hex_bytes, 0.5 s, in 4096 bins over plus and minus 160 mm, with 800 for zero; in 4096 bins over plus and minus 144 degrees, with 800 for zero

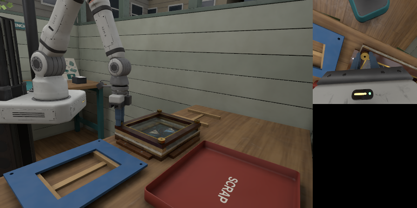R -138 272 704, 0 100 0, 17 0 99, 25. Base. Camera 351, 1 26 97, 100 -5 0

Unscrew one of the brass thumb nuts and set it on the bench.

8008048017FF80058DFFA800800800
